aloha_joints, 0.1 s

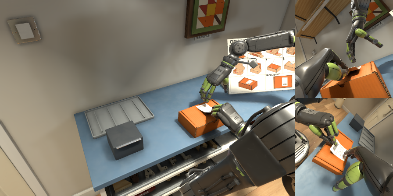R joints 91 34 -104 89 114 -52 -47, 479 -70 104, 0 -9 -100, -2 100 -9, 96, tips 15 -12 123, 21 106 124, 4 106 126, -13 107 122, -28 104 102. L joints 20 14 -82 107 -75 -92 92, 409 2 89, 87 6 -50, -48 -18 -86, 0, tips 17 -39 124, 19 -48 125, 6 -45 62, -10 -43 56, -22 -42 50. Torso joints 382. Base. Camera -57 514 620, 75 -33 -58, -42 -91 -4
[0.349, 0.248, -1.438, 1.863, -1.318, -1.613, 1.605, 0.00, 0.017, -0.039, 0.124, 0.019, -0.048, 0.125, 0.006, -0.045, 0.062, -0.010, -0.043, 0.056, -0.022, -0.042, 0.050, 1.584, 0.586, -1.820, 1.552, 1.996, -0.902, -0.818, 1.00, 0.015, -0.012, 0.123, 0.021, 0.106, 0.124, 0.004, 0.106, 0.126, -0.013, 0.107, 0.122, -0.028, 0.104, 0.102, 0.382, 0.000, 0.000, 0.000]

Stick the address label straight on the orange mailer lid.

[0.349, 0.247, -1.437, 1.867, -1.317, -1.613, 1.600, 0.00, 0.023, -0.055, 0.118, 0.020, -0.033, 0.118, 0.006, -0.045, 0.062, -0.010, -0.043, 0.055, -0.021, -0.041, 0.051, 1.563, 0.562, -1.835, 1.541, 1.980, -0.869, -0.812, 1.00, 0.015, -0.012, 0.123, 0.021, 0.106, 0.125, 0.004, 0.106, 0.126, -0.013, 0.107, 0.122, -0.028, 0.104, 0.102, 0.380, 0.000, 0.000, 0.000]
